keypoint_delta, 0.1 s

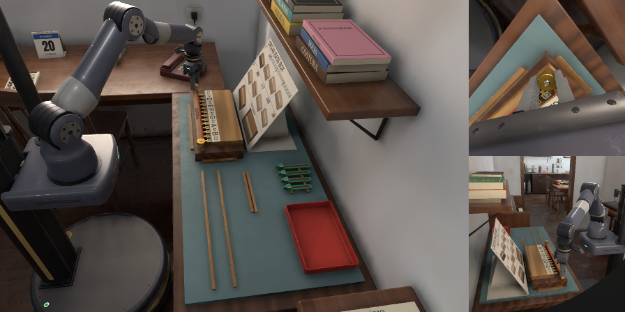R -143 736 1238, 0 100 -1, 33 0 94, 27. Base. Camera 830, 3 68 73, 100 -4 0

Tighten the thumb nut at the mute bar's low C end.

R499500500486500513517500484 B500500500
